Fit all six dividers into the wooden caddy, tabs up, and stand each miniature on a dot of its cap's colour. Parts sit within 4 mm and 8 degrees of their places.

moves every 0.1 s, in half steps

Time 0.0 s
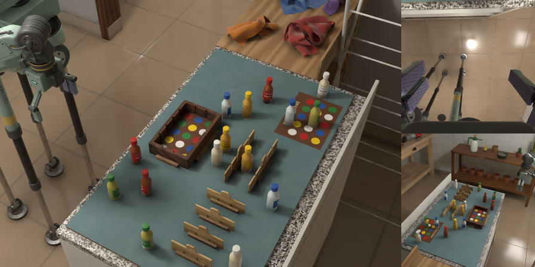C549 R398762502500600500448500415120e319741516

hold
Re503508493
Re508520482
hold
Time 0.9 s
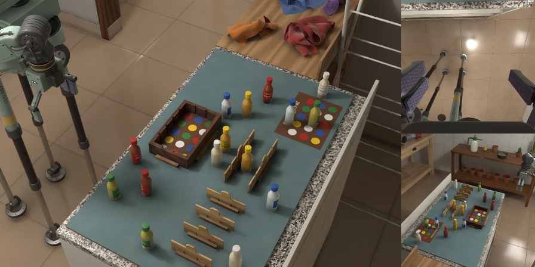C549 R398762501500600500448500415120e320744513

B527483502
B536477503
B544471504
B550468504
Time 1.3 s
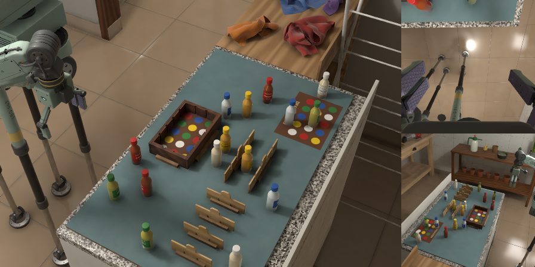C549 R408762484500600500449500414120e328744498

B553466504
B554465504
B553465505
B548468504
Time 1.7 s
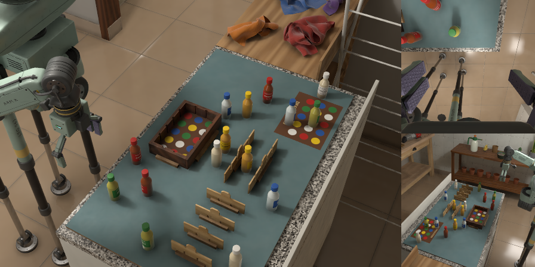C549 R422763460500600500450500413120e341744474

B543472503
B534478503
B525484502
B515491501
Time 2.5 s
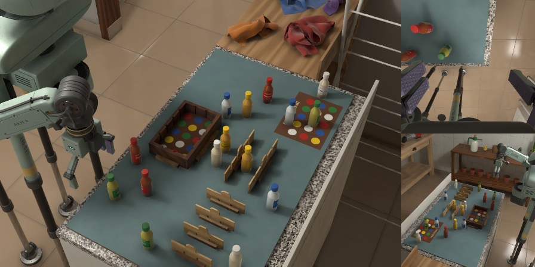C549 R430762446500600500451500413120e351744456

hold
hold
hold
R516506509500492500460e505484504
R535514519500484500460e513472506
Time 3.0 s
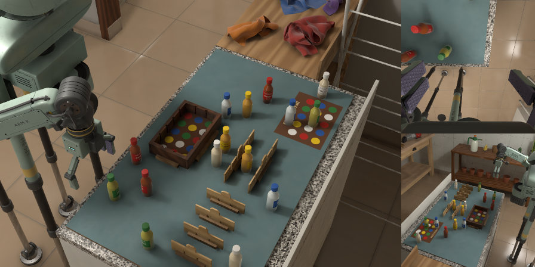C549 R431763446500600500452500412119e351743456

R557522533500474500460e531476489
R572528540500468500460e552488470
R579528545500464500460e565494460
R581528545501462498460e572496459
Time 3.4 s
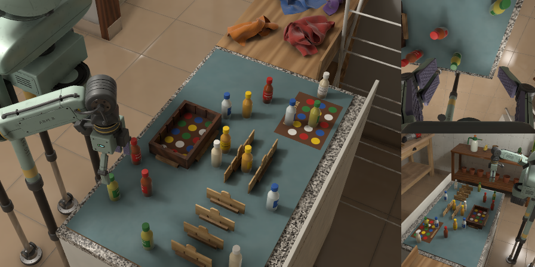C549 R446768454499600500473500404089e361739451

R584528547501462498460e578496460
R581528545501462498460e580498465
R580526547501462498460e590512463
R580526547501462498460e598516464
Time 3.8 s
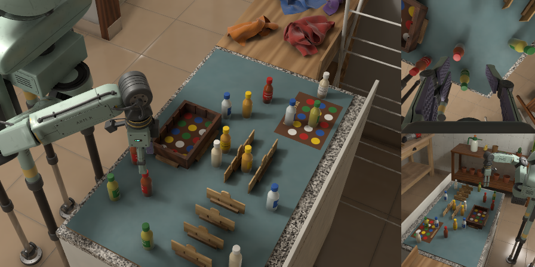C549 R463774464499600500501500400053e379739443

R581524545501464498460
R582524546501464498500
R582522546499462497500
R582522546498462499500e597502496
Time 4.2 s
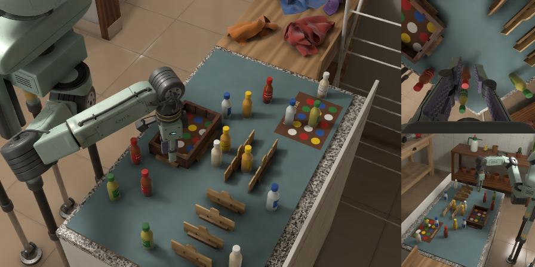C549 R481779474500600500528500404016e401740438

R581520545500462500500e596500504
R579518545501464498500e593506507
R581516545501462498500e593508512
R582516546501462498500e593510516
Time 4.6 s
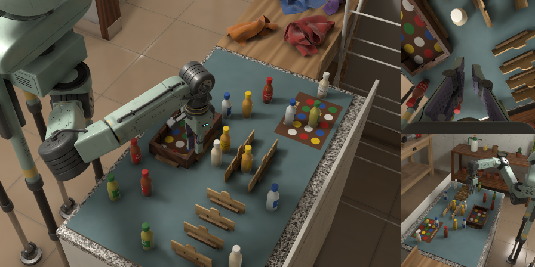C549 R496783482499600500550500414013e422741439

R581514545501464498500e591512522
R582512546501462498500e590512528
R583510544499462497500e588512533
R580508543499464497500e580512537
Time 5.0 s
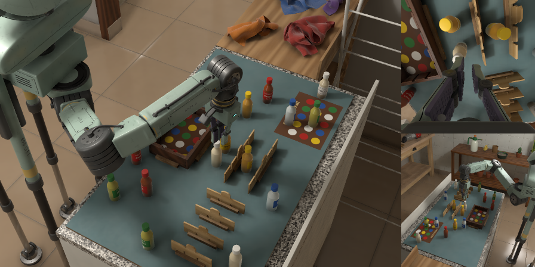C549 R515786493499600500575501433013e442743445

R570508539501468498500e570514534
R556512531501474498500e555512530
R536514518499484497500
R518514508499492497500
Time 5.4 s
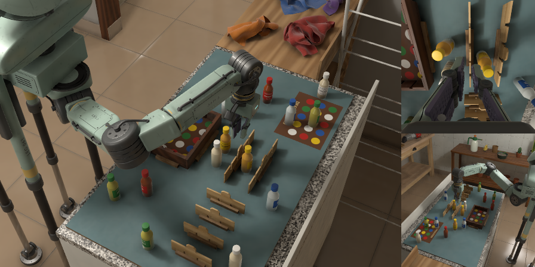C549 R528789500499600500586500449013e454746451

R507510503
R502504501
hold
hold
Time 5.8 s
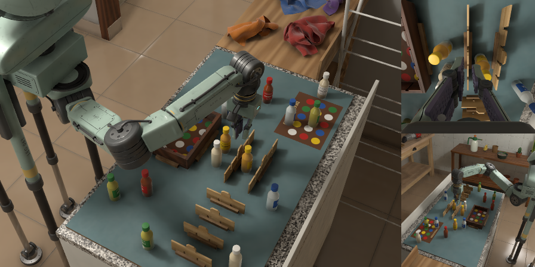C549 R529790500500600500587500450013e455747451

hold
R498514499
R498532499
R499552497
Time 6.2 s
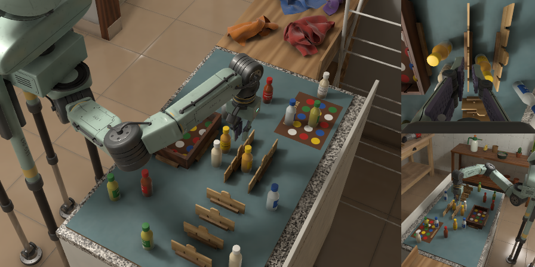C549 R528793500500600500587500450013e454748451

R501562498502500501500e498528488
R498560499e499524491
R500548500e501518494
R500532500e502512496
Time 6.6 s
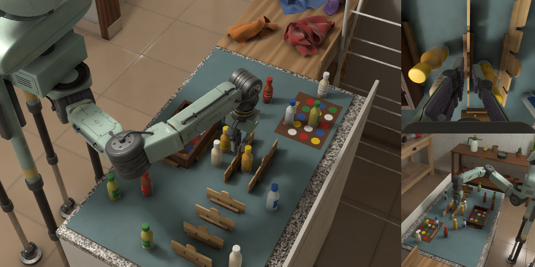C549 R528805500500600500587500450013e454753449

R500520500500498500488e500512496
R500510500
R500504500
hold
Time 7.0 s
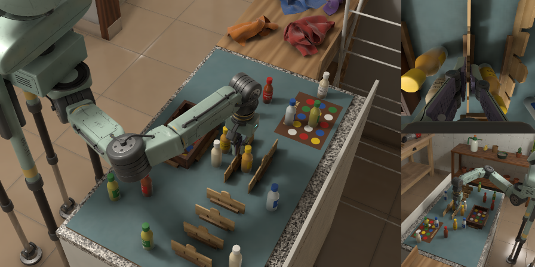C549 R528808500500600500587500451005e455755448

hold
hold
hold
R500482500
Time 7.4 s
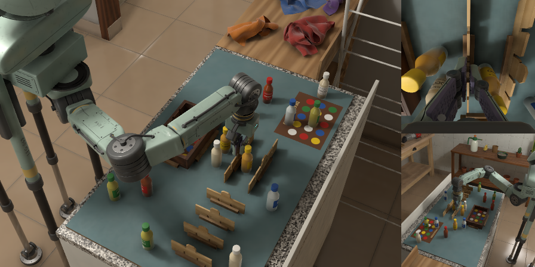C549 R528808500500600500587500451004e455755448

R500460500
R500436500
R500422500e497462512
R500410500e498450519
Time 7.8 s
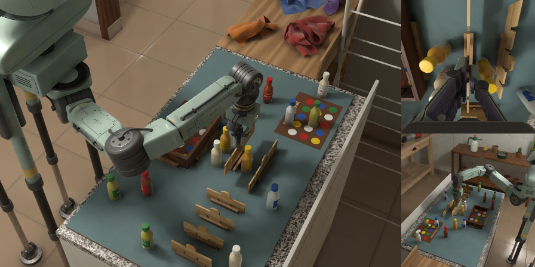C549 R528798500500600501587500451004e454750450

R497402501e498450521
R491414505e497460516
R480438511e492468509
R454466526501500498500
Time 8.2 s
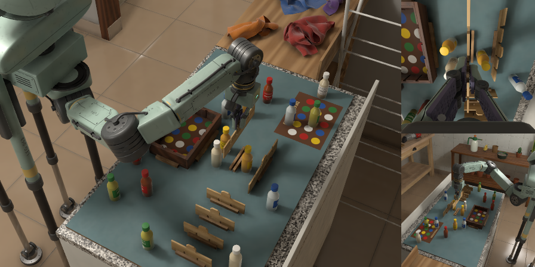C549 R526778501500600500587500451004e453741453

R427484543503500499500
R411494549503500499500e461492479
R405502553504500500500e460492481
R405514553504500500500e463498480
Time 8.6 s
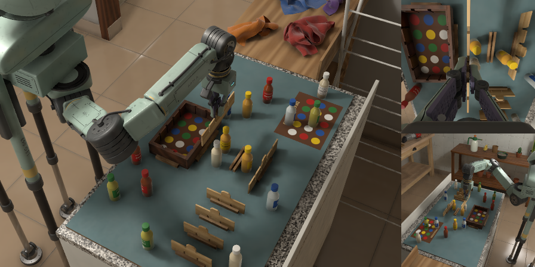C549 R509776511502600502587499451004e445739449

R411528549e471504481
R428548541504500502500e479514482
R445562531504500502500e486520483
R468558519
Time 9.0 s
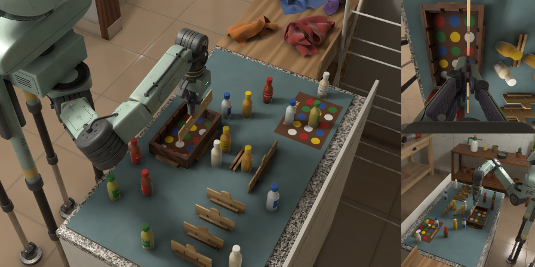C549 R494785520503600503587500451004e440741446

R483544508
R494526504
R499514502
hold
